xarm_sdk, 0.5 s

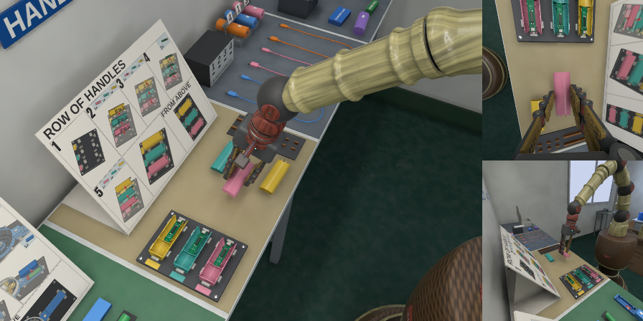R 645 -168 76, 25 -7 -97, 94 -24 26, 34. Camera 536 403 864, 11 -61 -79, -98 -21 2
arm.set_servo_cartesian([644.9, -168.4, 76.0, 164.9, 0.2, 75.5])
arm.set_gripper_position(221)

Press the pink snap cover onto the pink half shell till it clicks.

arm.set_servo_cartesian([649.2, -40.8, 83.6, 166.8, -2.5, 75.8])
arm.set_gripper_position(185)
